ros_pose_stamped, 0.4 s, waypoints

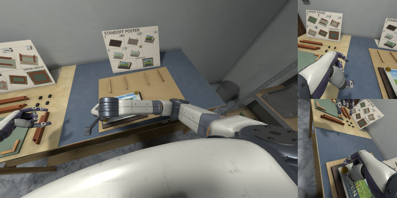R 390 162 69, 0 0 -100, 70 71 0, 2, tips 2 34 124, 29 58 126, 7 44 69, -10 42 62, -22 41 56. L 428 401 150, 28 -58 -77, -90 -44 0, 38, tips 11 -9 124, 21 -88 125, 5 -36 72, -9 -34 63, -20 -35 59. Base. Head -15 56. Camera 119 -18 584, 54 -14 -83, -26 -97 0
right_pose: {position: {x: 0.3896, y: 0.1623, z: 0.0687}, orientation: {x: -0.380, y: -0.925, z: -0.002, w: 0.001}}
right_gripper: {position: 0.0022}
right_thumb: {thumb_x: 0.0022, thumb_y: 0.0339, thumb_z: 0.1244}
right_index: {index_x: 0.0287, index_y: 0.0579, index_z: 0.1260}
right_middle: {middle_x: 0.0067, middle_y: 0.0443, middle_z: 0.0694}
right_ring: {ring_x: -0.0098, ring_y: 0.0420, ring_z: 0.0619}
right_little: {little_x: -0.0218, little_y: 0.0410, little_z: 0.0560}
left_pose: {position: {x: 0.4278, y: 0.4010, z: 0.1499}, orientation: {x: 0.797, y: -0.497, z: 0.291, w: 0.181}}
left_gripper: {position: 0.0377}
left_thumb: {thumb_x: 0.0112, thumb_y: -0.0093, thumb_z: 0.1240}
left_index: {index_x: 0.0213, index_y: -0.0880, index_z: 0.1250}
left_middle: {middle_x: 0.0053, middle_y: -0.0358, middle_z: 0.0720}
left_ring: {ring_x: -0.0090, ring_y: -0.0344, ring_z: 0.0630}
left_little: {little_x: -0.0203, little_y: -0.0351, little_z: 0.0587}
base: {forward: 0.0000, left: 0.0000, turn_left: 0.000}
head: {pan: -0.262, tilt: 0.979}

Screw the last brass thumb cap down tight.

right_pose: {position: {x: 0.3896, y: 0.1622, z: 0.0690}, orientation: {x: -0.380, y: -0.925, z: -0.002, w: 0.001}}
right_gripper: {position: 0.0000}
right_thumb: {thumb_x: 0.0142, thumb_y: 0.0385, thumb_z: 0.1229}
right_index: {index_x: 0.0222, index_y: 0.0512, index_z: 0.1234}
right_middle: {middle_x: 0.0067, middle_y: 0.0442, middle_z: 0.0694}
right_ring: {ring_x: -0.0098, ring_y: 0.0420, ring_z: 0.0616}
right_little: {little_x: -0.0214, little_y: 0.0410, little_z: 0.0553}
left_pose: {position: {x: 0.4277, y: 0.4010, z: 0.1500}, orientation: {x: 0.797, y: -0.497, z: 0.291, w: 0.181}}
left_gripper: {position: 0.0372}
left_thumb: {thumb_x: 0.0114, thumb_y: -0.0093, thumb_z: 0.1235}
left_index: {index_x: 0.0217, index_y: -0.0875, index_z: 0.1254}
left_middle: {middle_x: 0.0054, middle_y: -0.0356, middle_z: 0.0724}
left_ring: {ring_x: -0.0091, ring_y: -0.0339, ring_z: 0.0638}
left_little: {little_x: -0.0197, little_y: -0.0352, little_z: 0.0586}
base: {forward: 0.0000, left: 0.0001, turn_left: 0.000}
